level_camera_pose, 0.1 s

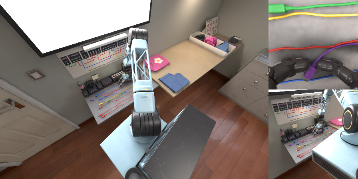R -90 990 831, -2 100 -2, -90 -3 -43, 13, tips 0 -19 157, 30 120 161, 0 17 160, -30 117 164. Base. Camera 994, 0 81 58, 100 0 0
R478748458498600498410497457013t500500500i500500500m500500500r500500500 B500500500

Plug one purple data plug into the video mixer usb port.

R478748457499600498410498457017t500499501i500505495m500503501r500508493
